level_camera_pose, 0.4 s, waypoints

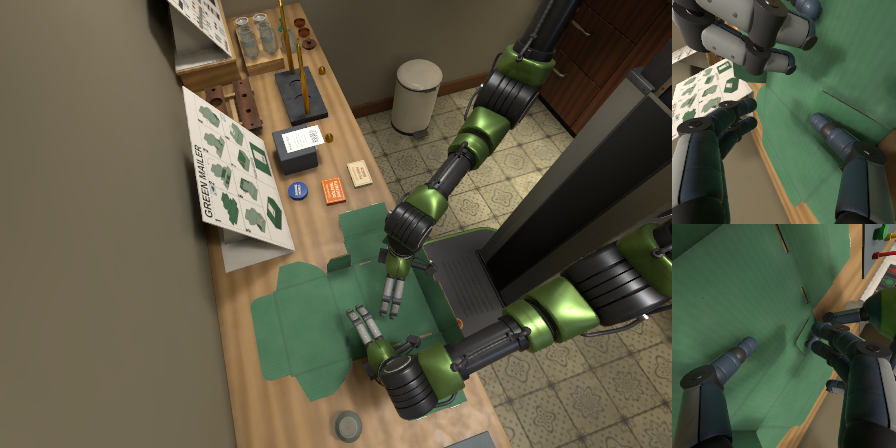R 96 796 214, -16 75 -64, -18 -66 -73, 60, tips 0 -39 146, 12 38 147, -12 38 147. L 24 784 162, -39 53 75, 24 85 -47, 58, tips 0 38 145, 12 -38 147, -12 -38 147. Base. Camera 1619, -3 88 47, 100 4 0
R524699303484575436482434427060t500500500i500500500m500500500 L506696290461553575524585453058t500500500i500500500m500500500 B500500500

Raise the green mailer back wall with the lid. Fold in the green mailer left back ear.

R524702304484574435482433428085t500475499i500500501m500500501 L498691279453541578521591465060t500501500i500499500m500499500
